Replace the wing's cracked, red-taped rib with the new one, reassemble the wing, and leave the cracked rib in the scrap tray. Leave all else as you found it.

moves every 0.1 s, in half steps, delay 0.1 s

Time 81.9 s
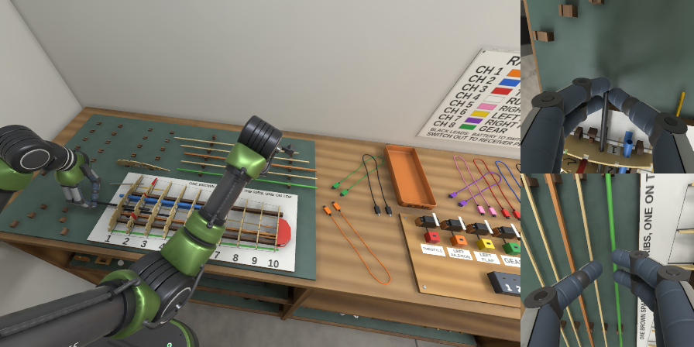C551 R506635367502599514487514402009t500486646i512512647m488513647e457617277 L381647341498598480513520597000t500510645i512494645m488490647e330629278

L453500502
L464500503500498500500
L476506502498500494500
L487514500497500487500
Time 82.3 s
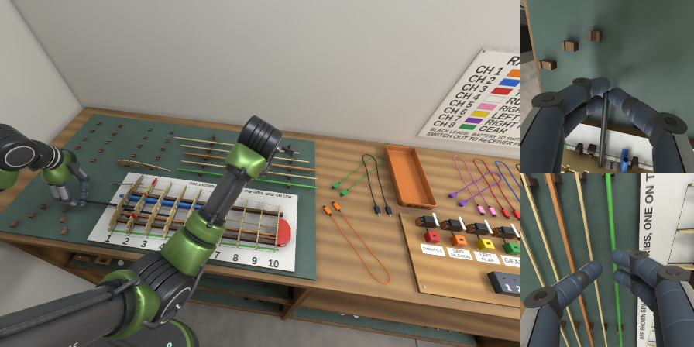C551 R506635367502599514487514402009t500486646i512512647m488513647e457617277 L374647342498598479513521597000t500510645i512494645m488490647e327629275

L493520501498500481500
L496522498499500480500
L496524498498500478500
L499522498499498480500
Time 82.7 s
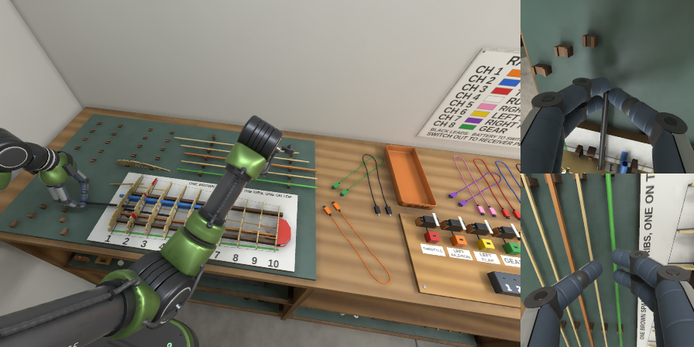C551 R506635367502599514487514402009t500486646i512512647m488513647e457617277 L374651342509597478516521597000t500510645i512494645m488490647e324629271

L499516498499498486500
hold
hold
hold
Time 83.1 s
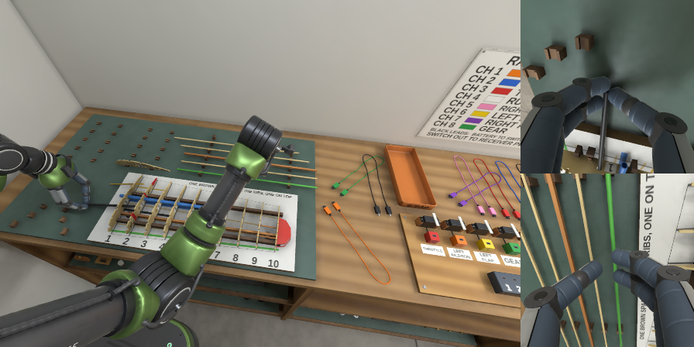C551 R506635367502599514487514402009t500486646i512512647m488513647e457617277 L374653342515596477516520597000t500510645i512494645m488490647e323629269

hold
Lt500499500m500503499
Lt500499500m500501500
Lt500502500i500498500m500498500
Lt500503500i500497500m500497500
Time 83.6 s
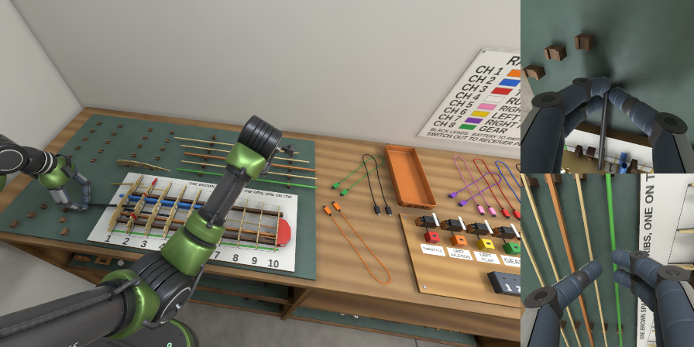C551 R506635367502599514487514402009t500486646i512512647m488513647e457617277 L374653342515596477516520597002t500511646i512494645m488489648e323629269

Lt500504499i500495500m500496499
Lt500503500i500495500m500496500
Lt500502500i500495501m500498500
Li500496501m500499500
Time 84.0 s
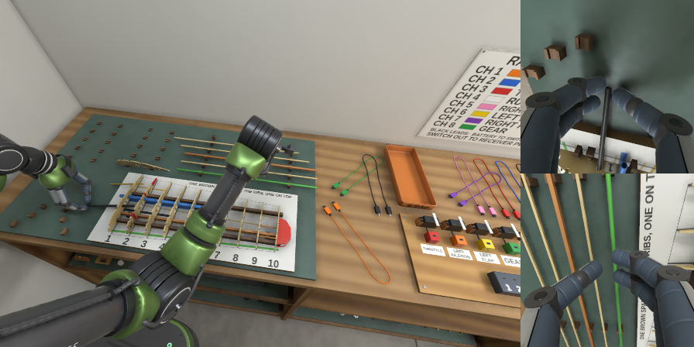C551 R506635367502599514487514402009t500486646i512512647m488513647e457617277 L374653342515596477516520597010t500514645i512489646m488485647e323629269

L499496498t500501500
L499490498
L499480498
L499470498
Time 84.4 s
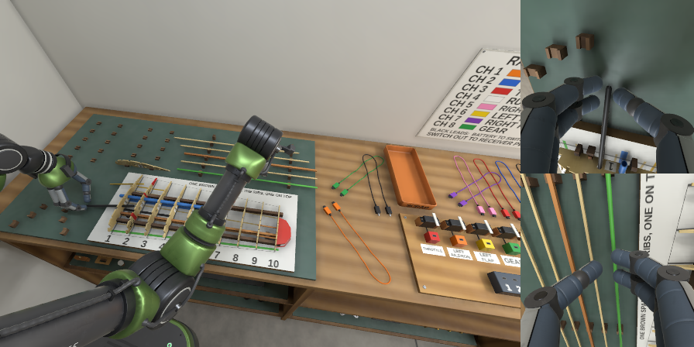C551 R506635367502599514487514402009t500486646i512512647m488513647e457617277 L374651342515596477516520597012t500515645i512487646m488485647e323629269

L499456498
L499438498
R489498493502492499500 L504434499
R472498484503480495500 L510444500501500502500i500499500
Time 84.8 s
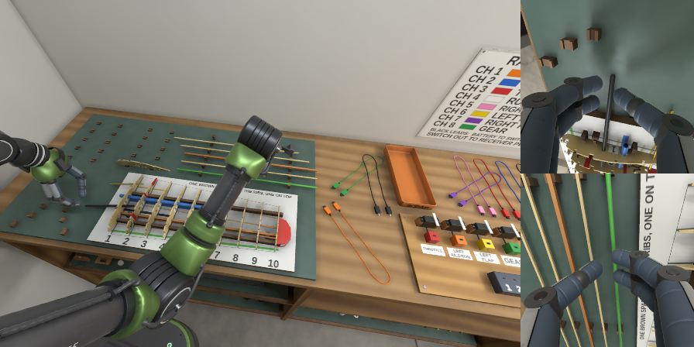C551 R506635367502599514487514402009t500486646i512512647m488513647e457617276 L374643342515596477516520597012t500515645i512487646m488485647e325629273

R457498476504468492500 L518462500505500503500
R446498469504462489500 L524478501507500505500
R444498466503458487500 L527490501507500505500
R441498465503456487500 L525496503507500505500
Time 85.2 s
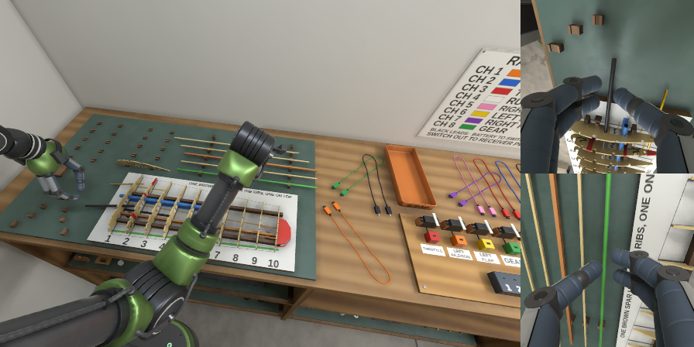C551 R498635362505599517508516402009t500486646i512512647m488513647e453620271 L378638342513597480516518597012t500515645i512486646m488485647e328629277

R442498467504456489500 L525498503505500503500
R442498467504456489500 L527498504505500503500
R441498465504458489500 L527500504507500505500
R441498465504456489500 L527500501507500505500
